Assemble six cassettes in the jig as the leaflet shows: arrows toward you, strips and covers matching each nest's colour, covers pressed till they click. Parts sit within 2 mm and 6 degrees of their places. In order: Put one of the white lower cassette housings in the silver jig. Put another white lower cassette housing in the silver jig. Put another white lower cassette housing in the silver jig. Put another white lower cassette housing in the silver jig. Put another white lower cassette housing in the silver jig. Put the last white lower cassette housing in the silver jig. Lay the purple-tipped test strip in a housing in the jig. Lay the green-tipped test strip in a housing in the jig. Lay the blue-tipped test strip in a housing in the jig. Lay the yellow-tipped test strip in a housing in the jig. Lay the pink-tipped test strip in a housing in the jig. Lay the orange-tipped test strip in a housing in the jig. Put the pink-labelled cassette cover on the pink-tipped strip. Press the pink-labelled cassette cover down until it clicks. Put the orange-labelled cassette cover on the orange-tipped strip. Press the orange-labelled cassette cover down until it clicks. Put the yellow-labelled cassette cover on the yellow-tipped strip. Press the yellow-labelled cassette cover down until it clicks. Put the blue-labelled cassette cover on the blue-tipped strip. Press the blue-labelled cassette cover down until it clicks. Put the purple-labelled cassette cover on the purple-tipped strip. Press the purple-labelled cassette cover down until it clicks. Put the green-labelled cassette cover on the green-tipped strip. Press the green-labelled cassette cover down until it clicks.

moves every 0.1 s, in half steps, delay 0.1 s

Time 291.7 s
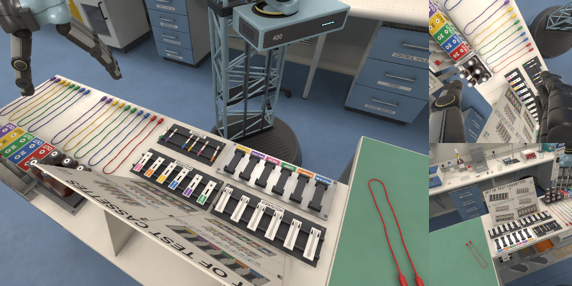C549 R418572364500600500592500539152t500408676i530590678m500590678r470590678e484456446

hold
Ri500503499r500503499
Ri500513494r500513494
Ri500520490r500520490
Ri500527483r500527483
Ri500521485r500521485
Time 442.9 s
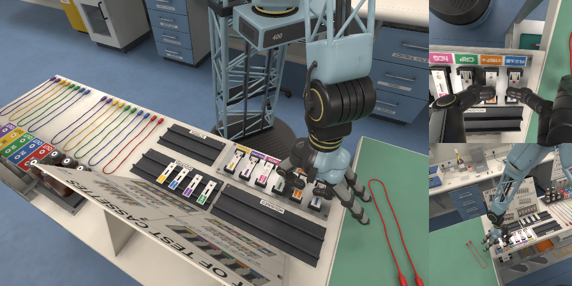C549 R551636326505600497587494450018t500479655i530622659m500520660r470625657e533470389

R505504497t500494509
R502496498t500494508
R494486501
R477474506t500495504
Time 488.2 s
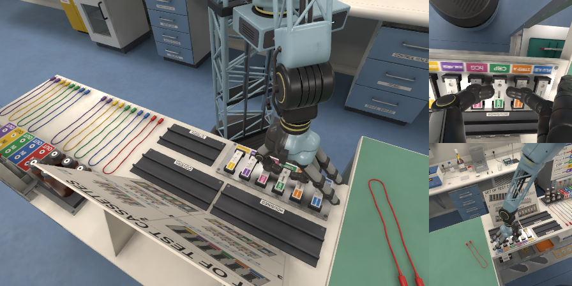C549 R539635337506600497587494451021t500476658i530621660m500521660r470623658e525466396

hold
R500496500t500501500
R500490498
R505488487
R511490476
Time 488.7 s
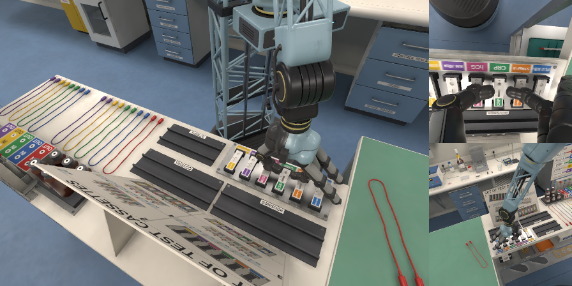C549 R539634337506600497587494451020t500477658i530622660m500521660r470624657e525466396

R514500470500500498500i500505496
R511508474498500498500
R505512485i500502498
R503512493
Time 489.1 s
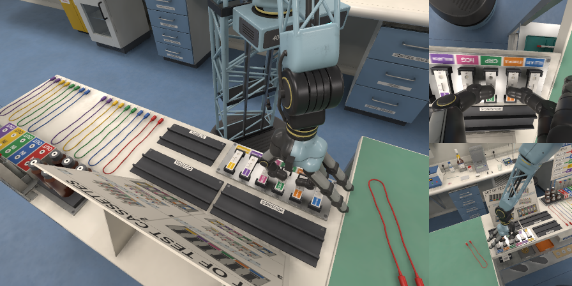C549 R542634331507600496587493451020t500477658i530625657m500521660r470624657e525467394

R502514498
R502520500
R502522500
R504524499t500498503
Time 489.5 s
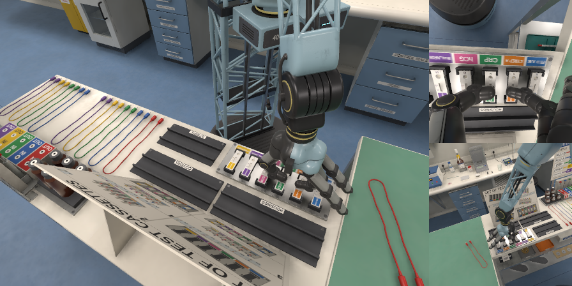C549 R541636331506600496587493451019t500478655i530625657m500521660r470624657e525468393

Rt500498504
Rt500498505
hold
Rt500497506m500501501
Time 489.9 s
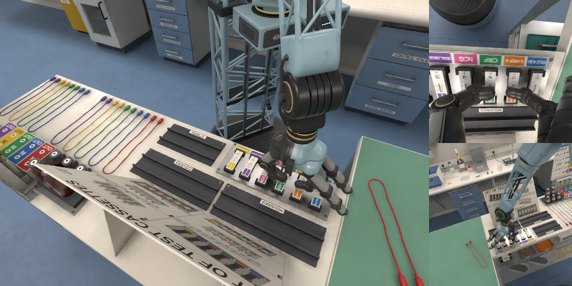C549 R541636331505600496587494451019t500478655i530625657m500520659r470624657e526469393

Rt500497507
Rm500502502
R504520499t500494508m500505502
R504512499t500488508m500510502
R504502499t500483508m500514501
R502492500t500481507
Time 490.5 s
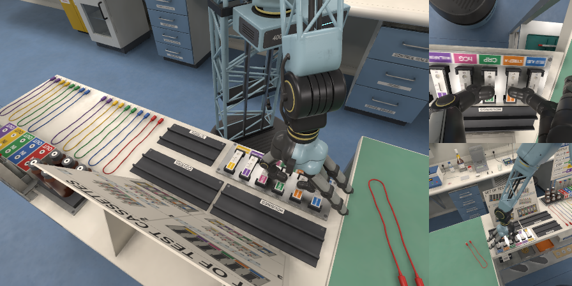C549 R542635331505600496587494451027t500476657i530625657m500526661r470624657e526468393

R497480504t500482505m500503499
R497464506t500486503m500499499
R501448506t500497499
R506430511t500506497
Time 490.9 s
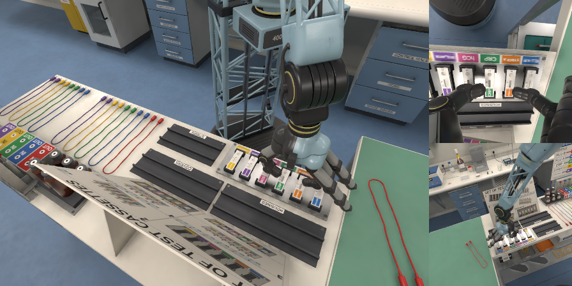C549 R542630331506600496587493451051t500458662i530625657m500532660r470624657e525466396

R508418520t500509496m500499500
R515416529
R517424538t500504498
R516438536
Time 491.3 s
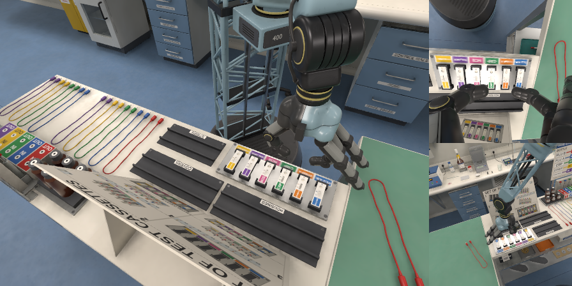C549 R544613336506600495587492451042t500466659i530625657m500531660r470624657e527456409

R512452531
R510468520
R506480513
R501490506
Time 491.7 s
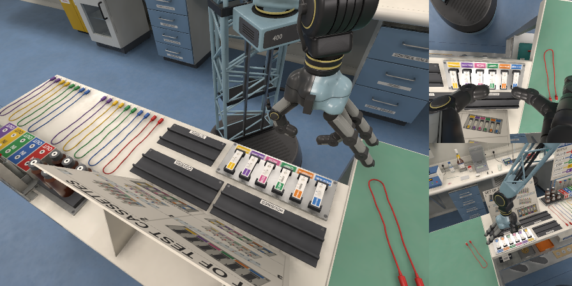C549 R547604342506600496587492451041t500467658i530625657m500531660r470624657e530449420

hold
hold
hold
hold
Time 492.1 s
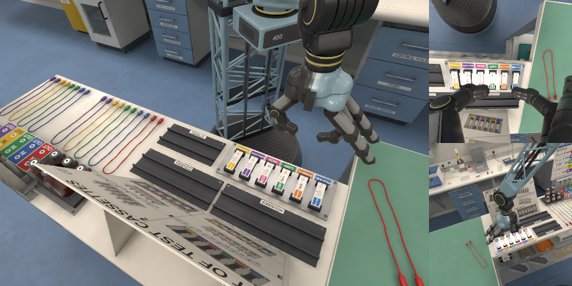C549 R547603342507600496587492451041t500467658i530625657m500531660r470624657e530448421

hold
hold
hold
hold
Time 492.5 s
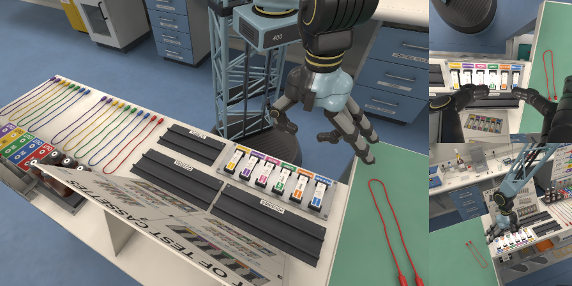C549 R547603342507600496587492451041t500467658i530625657m500531660r470624657e530448421

hold
hold
hold
hold
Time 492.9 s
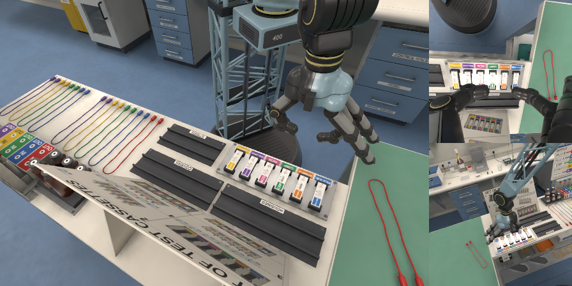C549 R547603342507600496587492451041t500467658i530625657m500531660r470624657e530448421

done
